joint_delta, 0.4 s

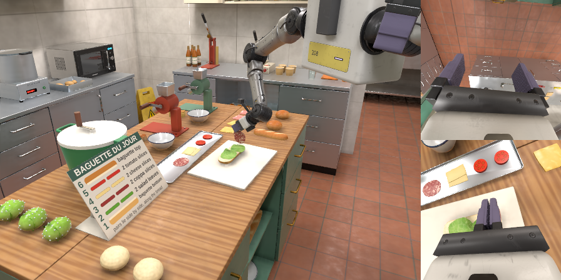R joints 7 67 -82 117 -18 -92 -37, 215 -452 129, 45 -65 -61, -82 -57 0, 2. L joints 13 106 7 107 -66 96 -32, 374 503 663, 13 -9 -99, -78 -63 -5, 94. Torso joints 672. Base. Camera 815 902 732, -30 -86 -41, -94 33 -1

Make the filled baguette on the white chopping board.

R519424509422508509477498 B500500500
